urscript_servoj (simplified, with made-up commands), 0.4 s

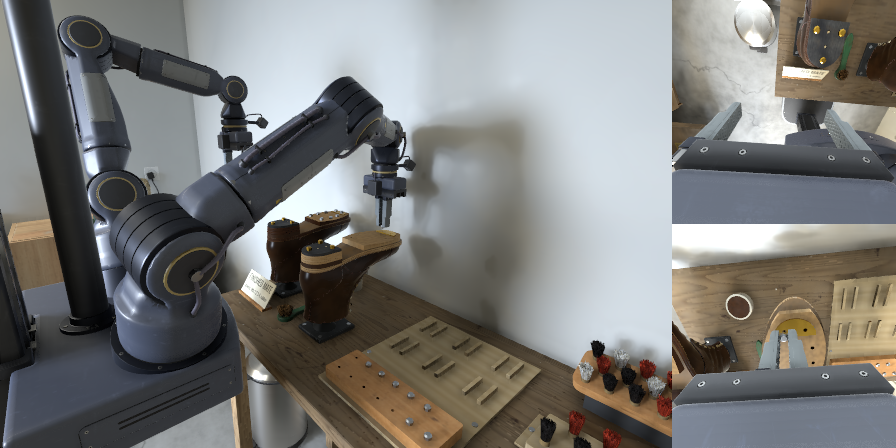R joints -9 61 24 49 -40 83 32, 620 -50 230, 0 0 -100, -1 -100 0, 10. L joints -6 1 -1 107 -21 75 11, 363 258 340, 0 0 -100, 0 -100 0, 110. Torso joints 580. Base. Camera -43 -671 473, 61 75 -27, 78 -63 0
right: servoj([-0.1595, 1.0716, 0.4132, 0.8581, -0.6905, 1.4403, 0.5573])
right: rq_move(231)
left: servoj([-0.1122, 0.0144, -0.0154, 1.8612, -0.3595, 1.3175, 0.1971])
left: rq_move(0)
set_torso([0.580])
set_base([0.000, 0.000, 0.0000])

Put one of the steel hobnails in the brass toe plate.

right: servoj([-0.1509, 1.0824, 0.4067, 0.8781, -0.6932, 1.4101, 0.5628])
right: rq_move(254)
